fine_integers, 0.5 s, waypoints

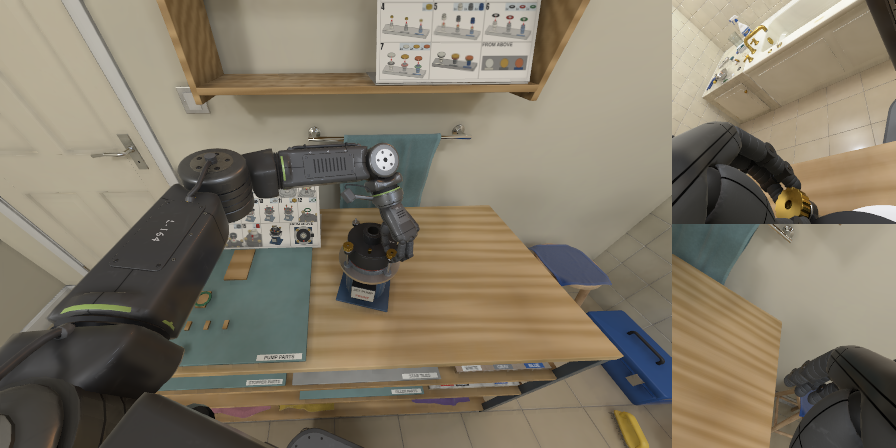R 419 -385 382, 0 0 -100, 100 0 0, 81, tips 13 -10 103, 18 89 104, 3 90 105, -11 90 102, -24 88 86. L 490 7 227, 0 0 -100, 62 78 0, 16, tips 13 -25 104, 20 -54 105, 5 -54 105, -8 -36 47, -18 -35 43. Base. Head 18 42. Camera 134 24 617, 71 23 -67, 31 -95 0
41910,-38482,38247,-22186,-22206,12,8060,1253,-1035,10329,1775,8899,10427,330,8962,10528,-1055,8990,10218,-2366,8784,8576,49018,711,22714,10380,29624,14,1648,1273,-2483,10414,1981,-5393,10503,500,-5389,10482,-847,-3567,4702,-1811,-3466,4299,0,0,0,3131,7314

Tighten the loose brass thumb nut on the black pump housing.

41877,-38491,38257,-22182,-22203,-2,8060,1252,-1034,10330,1776,8898,10428,330,8961,10529,-1056,8989,10218,-2366,8784,8577,48961,736,22799,10261,29679,32,2391,1264,-2098,10440,2039,-5747,10519,480,-5761,10512,-894,-3514,4734,-1762,-3390,4361,-2,-1,-1,3128,7315
